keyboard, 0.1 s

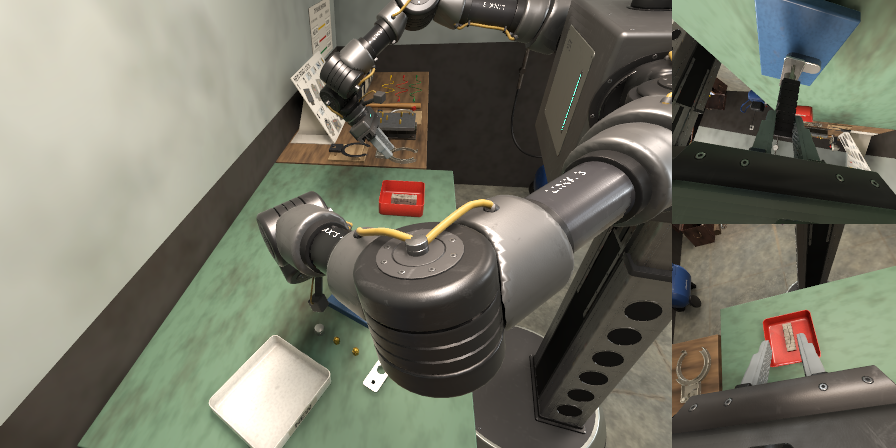R 116 458 908, 63 77 -13, -21 0 -98, 36. L 16 489 517, 46 64 61, -80 0 60, 23. Camera 640, -4 62 79, 100 7 0

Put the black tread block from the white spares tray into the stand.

L> f7 x23
